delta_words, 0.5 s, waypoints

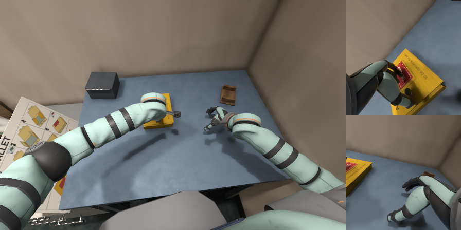R 157 561 365, -49 86 13, 25 0 97, 70, tips 13 -2 104, 18 81 105, 3 81 105. L -50 573 397, 0 100 -1, 14 -1 -99, 22, tips 14 -15 90, 13 -63 91, 5 -36 62. Base. Head -17 50. Camera 1390, 2 82 57, 100 -3 0

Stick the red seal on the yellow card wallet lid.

R right 0 tipaway 0 open 1t500500500i500500500m500500500 L right 2 down 6 near 13 tipaway 0 open 1t500500500i500500500m500499500 B500500500 E501500
